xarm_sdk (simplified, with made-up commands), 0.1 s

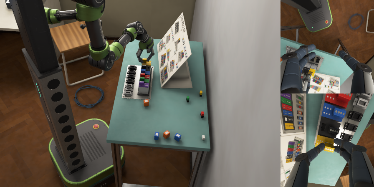R 469 -57 108, -5 -5 -100, -95 31 3, 20, tips 0 -13 147, 12 25 146, -12 22 147. L 258 154 199, 2 -7 -100, 40 91 -5, 61, tips 0 39 146, 12 -39 147, -12 -39 147. Base. Camera -328 -1217 1303, 37 57 -73, 84 -54 1
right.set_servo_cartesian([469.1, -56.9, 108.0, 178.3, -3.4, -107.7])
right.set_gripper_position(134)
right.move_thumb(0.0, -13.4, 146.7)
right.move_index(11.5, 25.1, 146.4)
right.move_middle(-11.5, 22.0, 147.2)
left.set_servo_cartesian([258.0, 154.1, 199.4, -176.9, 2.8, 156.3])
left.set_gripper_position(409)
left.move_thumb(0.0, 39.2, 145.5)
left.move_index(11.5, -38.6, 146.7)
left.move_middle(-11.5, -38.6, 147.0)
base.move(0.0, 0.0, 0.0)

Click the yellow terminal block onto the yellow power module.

right.set_servo_cartesian([469.5, -57.3, 98.9, 178.3, -3.4, -107.7])
right.set_gripper_position(33)
right.move_thumb(0.0, 0.8, 140.8)
right.move_index(11.5, 25.4, 146.5)
right.move_middle(-11.5, -0.3, 139.0)
left.set_servo_cartesian([258.0, 154.2, 199.4, -176.9, 2.8, 156.3])
left.set_gripper_position(410)
left.move_thumb(0.0, 39.3, 145.5)
left.move_index(11.5, -38.4, 146.7)
left.move_middle(-11.5, -38.7, 147.0)
base.move(0.0, -0.1, 0.0)
